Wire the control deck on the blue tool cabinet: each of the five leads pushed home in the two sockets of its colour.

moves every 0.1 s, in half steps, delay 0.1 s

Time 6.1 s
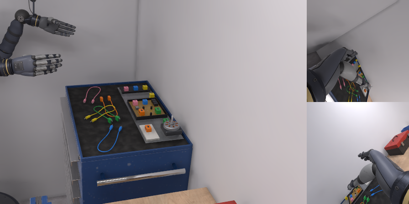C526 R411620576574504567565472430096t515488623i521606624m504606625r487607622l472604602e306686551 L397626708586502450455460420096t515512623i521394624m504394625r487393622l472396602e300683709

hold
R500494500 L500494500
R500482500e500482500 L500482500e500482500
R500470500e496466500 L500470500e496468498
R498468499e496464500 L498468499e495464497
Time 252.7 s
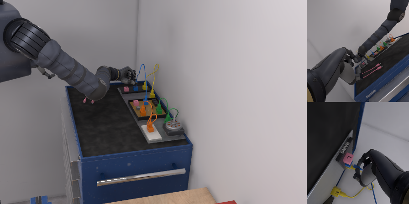C526 R491694695592538506493503600000t518536606i519556608m507546562r490543556l478542551e450657590 L392677670574567497433574503008t517470606i518436608m506457574r490460566l479461560e266660650

R496504498500500500500i504483488
hold
hold
R496506498t503519488i505481485
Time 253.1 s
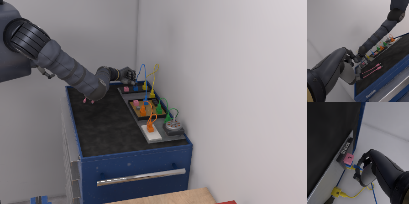C526 R491694695592538506493503600000t518536606i519556609m507546562r490543556l478542551e450657590 L392677670574567497433574503008t517470606i518436608m506457574r490460566l479461560e265660650

R499510497t504526481i507475477m500499501
R497514496502500501500t504527480i507474476
R497516496t504528479i507473475
R498520495t505528479
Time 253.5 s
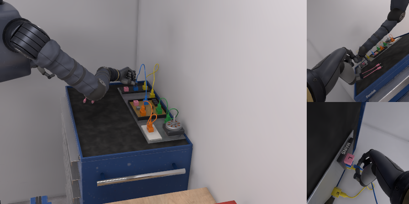C526 R491694695593537506493502600000t517536606i518556609m507545563r490543556l478542551e449657590 L392677670574567497433574503008t517470606i518436608m506457574r490460566l479461560e265660650

R500520496499500502500
R500522496
R500522496499500502500
hold
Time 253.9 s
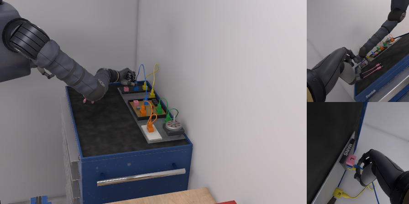C526 R491696695593537506493501600000t516537606i518557609m507545563r490543556l478542551e449658590 L392677670574567497433574504008t517470606i518436608m506457574r490460566l479461560e266660650

R502518496499500502500
hold
hold
hold
R502512496t503515491i504483489e504496500
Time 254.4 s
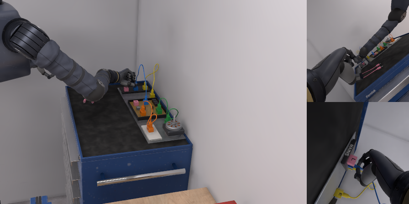C526 R491696695593537507492500600000t516537606i518557609m507545563r490543556l478542551e448658590 L391677670574567497433574504008t517470606i518436608m506457574r490460566l479461560e266660650

R501508498t500501500i500499500
R501504498t500499500i500501500
R501502498t500498500i500503500
R503500499t501496499i500504499
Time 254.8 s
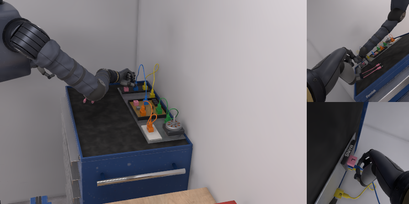C526 R490696695592538507492501600000t516536607i518558609m507545563r490543556l478542551e449657590 L392677670574567497433574503008t517470606i518436608m506457574r490460566l479461560e266660650

R503498499t501494500i499506499m500499503r500499502l500499501
Rm500500506r500497503l501498505
Ri500502500m500499507r500498506l500499504
Rt501500500m499500506r500499504l501498504
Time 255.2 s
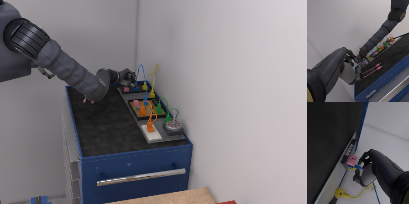C526 R491696695592538506493501600009t517530606i518564608m507544566r490542558l478540552e449657590 L392677670574567497433574503008t517470606i518436608m506457574r490460566l479461560e266660650

Rm499500505l500499504
Rr500500502l501499504
Rm500500502r500500502
R496498500r500500502 Lt500502500i500499500
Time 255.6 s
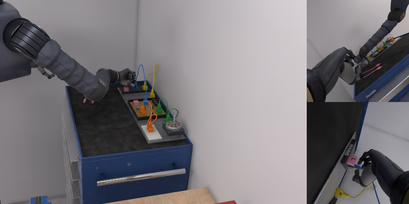C526 R491696695592538506493501600009t517530606i518564608m506544573r490540562l479539558e449657590 L392677670574567497433574503008t517470606i518436608m506457574r490460566l479461560e266660650

R480490498r500500502
R464482492r500500502 L503498499499500502500i500499500
R458474482r500500502 L513490498495502509500e502490551
R456470472 L523480499491504516500e515492569
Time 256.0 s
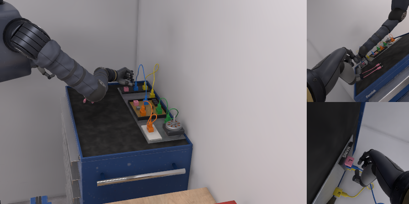C526 R487694694592538507492501600009t518530606i518564608m506544574r490540565l479539559e449658588 L392677670574567497433574503011t517472606i518435608m506457574r490460566l479461560e265660651

R457472461502498505500 L543482501488506523500e548522546
R457472449508494515500 L568500500482506533500e598564521
R458472434514490524500 L589520503477506542500e639576525
R455474423520486531500 L601532502474506547500
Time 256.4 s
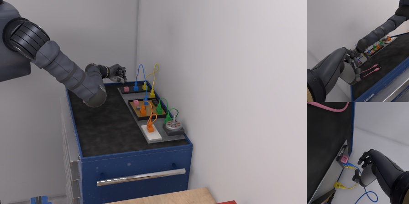C526 R476687686590543510490498599009t518530606i518564608m506544574r490540566l479539559e452660579 L401675670561578486421561500011t517472606i518435608m506457574r490460566l479461560e277665661

R453476418521484536500 L602540501472508551500
R451478414520484538500e522484384 L598546503472510551500
R450480412520482538500e518474382 L589546503475510546500
R450482412520482538500e509466378 L579546502478508540500
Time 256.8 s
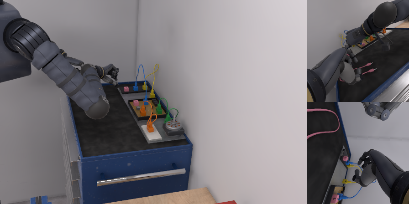C526 R465682668574561527481479596009t518530606i518564608m506544574r490540566l479539559e457659555 L422685670527590465404527496011t517472606i518435608m506457574r490460566l479461560e312673672

R451484410520484538500e502458378 L562542499482506533500
R453486411522484539500e495452379 L539534499490502519500
R453488411523482537500 L521526500495500509500
R451490414521482536500 L509514500498500504500
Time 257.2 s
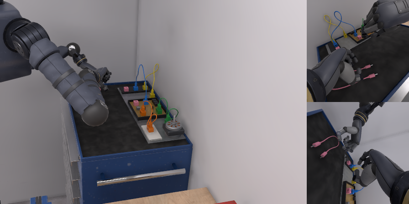C526 R454679649549574546478459589009t518530606i518564608m506544574r490540566l479539559e457651528 L435694669503588452400502499011t517472606i518435608m506457574r490460566l479461560e334670677

R454492421518484535500 L504508500
R459494428515486531500 L502504501500500500500
R465496435514488528500 L502502501
R466498436514488528500
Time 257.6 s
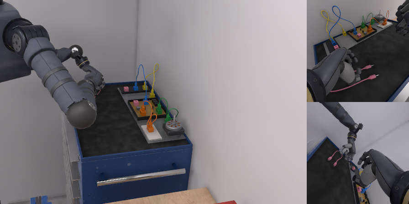C526 R443677632523576561481442579009t518530606i518564608m506544574r490540566l479539559e450640506 L437696669501587451400500499011t517472606i518435608m506457574r490460566l479461560e336670677

R465500431514486528500
R465502431514486528500
R467504439513490525500e422492460
R476506455510492519500e441496475
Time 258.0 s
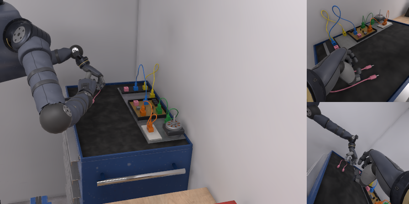C526 R434676617499571571487430570009t518530606i518564608m506544574r490540566l479539559e432637492 L437696669501587451400501499011t517472606i518435608m506457574r490460566l479461560e336670677

R489504478e473498490
hold
hold
hold
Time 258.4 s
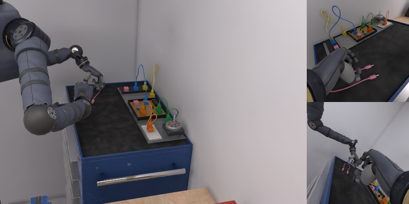C526 R431677611491567574491426566009t518530606i518564608m506544574r490540566l479539559e424636488 L437696669501587451400501499011t517472606i518435608m506457574r490460566l479461560e336670676

hold
hold
L498498499
hold
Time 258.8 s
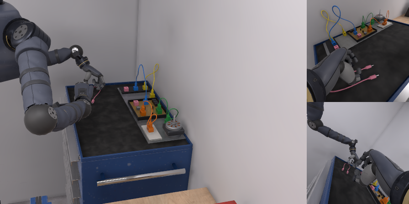C526 R431677611491567574491426567009t518530606i518564608m506544574r490540566l479539559e424636488 L437696669501587451400501499011t517472606i518435608m506457574r490460566l479461560e336670676

L499500502
hold
hold
L500518496
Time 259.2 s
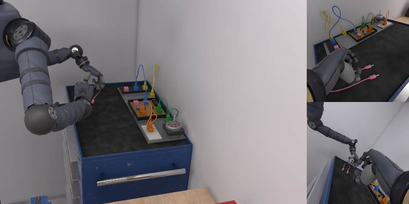C526 R431677612491567573491426567009t518530606i518564608m506544574r490540566l479539559e424636488 L437696670501587451400501499011t517472606i518435608m506457574r490460566l479461560e336670677

L500538491
L501546482
L500544475500498500500e491508488
L500534470e489504499
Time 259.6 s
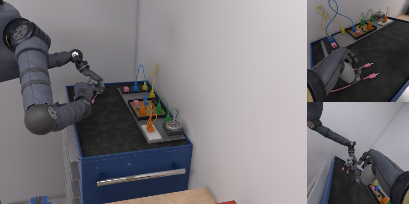C526 R431677612491567573491426567009t518530606i518564608m506544574r490540566l479539559e424636488 L437703667501587451400500499011t517472606i518435608m506457574r490460566l479461560e336671674

L498522470e492504498
L500512475
R500500500 L501506482
L500502487
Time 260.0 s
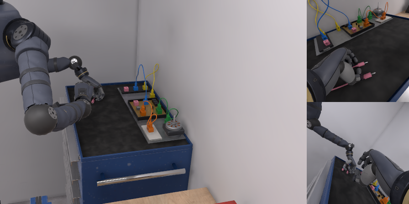C526 R431677612491567573491426567009t518530606i518564608m506544574r490540566l479539559e425636488 L437708661501587451400500498011t517472606i518435608m506457574r490460566l479461560e334672673

L500502491
hold
hold
L498502499
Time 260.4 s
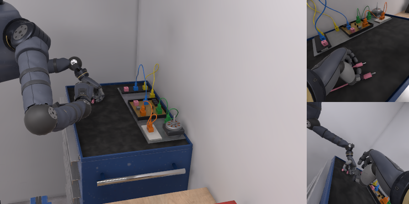C526 R431677611491567573491426567009t518530606i518564608m506544574r490540566l479539559e425636488 L437709660501587451400500498011t517472606i518435608m506457574r490460566l479461560e334673672

hold
hold
hold
Lt500495500i500505500
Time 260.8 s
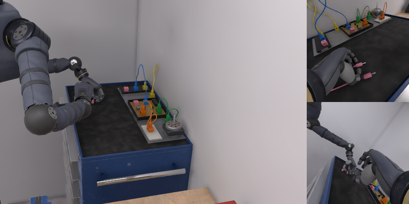C526 R431677612491567573491426567009t518530606i518564608m506544574r490540566l479539559e425636488 L437709659501587451400500498011t517472606i518435608m506457574r490460566l479461560e334673672

hold
Li501505500
Li501505500
Lt500498500i501505500
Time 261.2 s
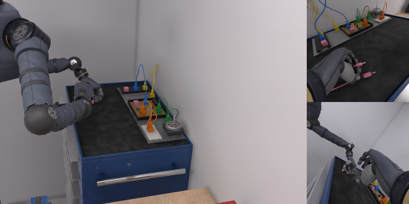C526 R431677611491567574491426567009t518530606i518564608m506544574r490540566l479539559e425636488 L437709659501587451400500498005t518468607i518440608m506457574r490460566l479461560e334673672

Lt500497500i501505500
Lt499496500i500505500
Lt500497498i500504498
Lt500491495i501509494m500500497r500500498l500499498
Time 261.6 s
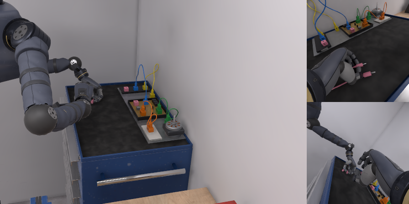C526 R431677611491567574491426567009t518530606i518564608m506544574r490540566l479539559e425636488 L437708659501587451400500498001t518467607i519444609m506457574r490460566l479461560e334673672

Lt501485491i503515490r500500497l501500497
Lt501484491m500500497r500500497l501500497
Lm500500497r500500497l501499497
Lt501486493m500500497r500500497l501500498
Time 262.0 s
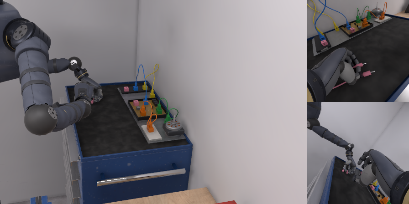C526 R431677611491567574491426567009t518530606i518564608m506544574r490540566l479539559e424636488 L437709659501587451400500498000t518466606i519445608m506457571r490460563l479461557e334673672

Lt501490495i502510494m500500497r500500497l500500498
Lt500493497i501508496m500500497r500500497l500500498
L502492501502500501500t501489495i500511494m500500497l500500498
L504476502506500501500t501485492i498513492m500500497r500499497l500499498
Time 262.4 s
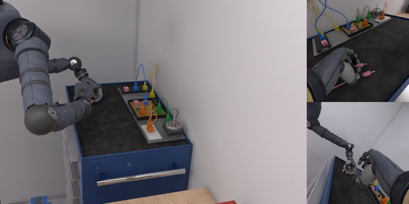C526 R431677611491567574491426567009t518530606i518564608m506544574r490540566l479539559e425636488 L437708659501587451400500498000t518466607i521445608m506457567r490460559l479460554e334673672

L508460507516502500500t501488494i501511494m500500497l500499498
L513456509530504498500m500499498
L522454514542506498500t502487493i501512492r499499499l500499499
L532452520549506497500t503488494i498510494m500499499
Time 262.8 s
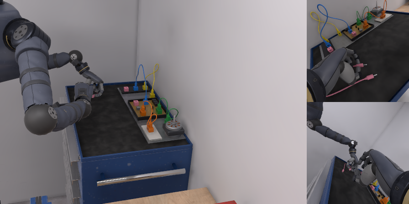C526 R431677612491567573491426567009t518530606i518564608m506544574r490540566l479539559e425636488 L439701662501594467400501500000t516466607i523446608m506456563r490459557l479459551e336671675

L540456526555506496500r500498499
L545460531557506495500t501489494i502511493
L548464533557506495500r500499499
L550468534558508493500
